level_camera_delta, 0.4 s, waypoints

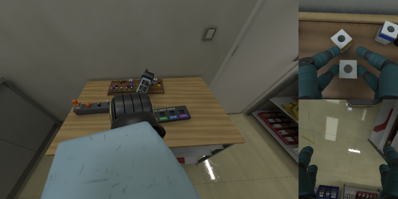R 395 344 -157, 0 100 0, -27 0 96, 112, tips 19 -66 131, 19 66 131, -19 66 131, -19 -66 131. L -21 560 711, -6 77 64, 100 0 9, 25, tips 19 21 131, 19 -21 131, -19 -22 132, -19 22 131. Base. Head 74 47. Camera 617, 0 74 68, 100 0 0

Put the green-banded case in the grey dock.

R500500500 L511459474501516500501t500500500i500500500m500504499r500497499 B500500500 E499500
